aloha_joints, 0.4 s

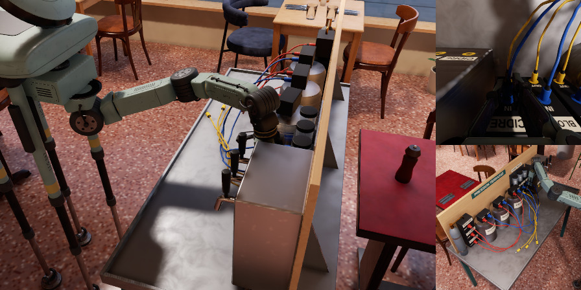R joints -26 106 81 64 -94 -98 -40, 877 -71 170, 17 1 -99, -2 100 1, 15. Torso joints 570. Base. Camera 978 -901 922, -24 75 -62, 95 30 0
[-0.461, 1.849, 1.409, 1.116, -1.638, -1.713, -0.698, 0.13, 0.570, 0.000, 0.000, 0.000]

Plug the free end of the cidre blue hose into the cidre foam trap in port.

[-0.428, 1.841, 1.415, 1.040, -1.613, -1.695, -0.659, 0.00, 0.570, 0.000, 0.000, 0.000]
